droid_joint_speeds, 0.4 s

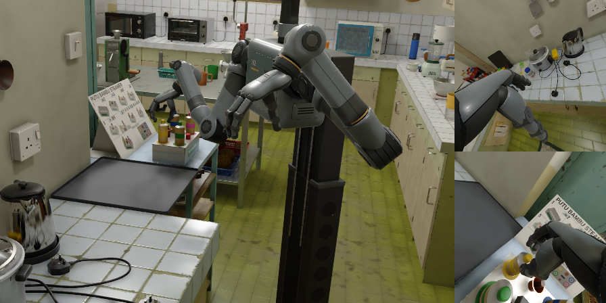R joints 24 -6 78 126 9 -103 -50, 300 -554 183, 6 0 -100, 94 -34 6, 41, tips 17 18 123, 26 75 124, 6 76 125, -13 40 66. L joints -13 63 55 131 81 -102 16, 382 472 457, 0 0 -100, -100 0 0, 96, tips 17 13 122, 29 -106 123, 6 -107 125, -18 -107 121. Torso joints 799. Base. Camera 879 1476 791, -38 -87 -33, -92 38 5

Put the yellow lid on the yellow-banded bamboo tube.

[0.73, 0.09, 0.56, -0.11, -0.53, -0.06, -0.63, 0.57, 0.000, 0.000, 0.000, 0.000, 0.000, 0.000, 0.000, 0.000, 0.000, 0.000, 0.000, 0.000, 0.00, 0.00, 0.00, 0.00, 0.00, 0.00, 0.00, 0.00, 0.000, 0.000, 0.000, 0.000, 0.000, 0.000, 0.000, 0.000, 0.000, 0.000, 0.000, 0.000, 0.001, 0.000, 0.000, 0.000]
